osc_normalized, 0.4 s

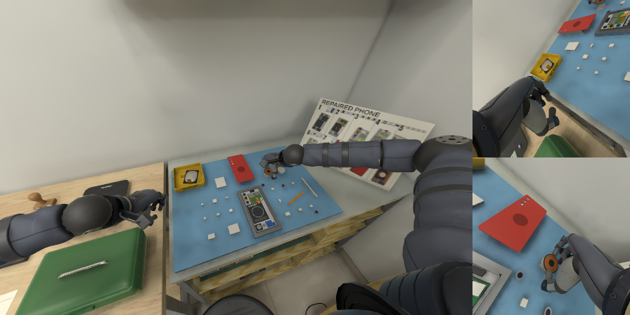R 566 -281 917, 2 0 -100, 100 7 1, 21, tips 17 21 107, 17 72 108, 7 43 68, -9 41 60, -22 40 55. L 440 168 969, 0 0 -100, -90 43 0, 6, tips 18 -32 106, 18 -61 108, 7 -43 74, -10 -40 66, -21 -39 59. Base. Camera 131 -20 1459, 71 -18 -68, -24 -97 0

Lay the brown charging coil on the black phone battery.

[0.004, -0.003, 0.055, 0.000, 0.000, 0.000, 0.63, 0.000, 0.000, 0.000, 0.000, 0.000, 0.000, 0.000, 0.000, 0.000, 0.000, 0.000, 0.000, 0.000, 0.000, 0.000, 0.000, 0.000, 0.000, 0.000, 0.000, 0.000, 0.87, 0.000, 0.000, 0.000, 0.000, 0.000, 0.000, 0.000, 0.000, 0.000, 0.000, 0.000, 0.000, 0.000, 0.000, 0.000, 0.000, 0.000, 0.000]
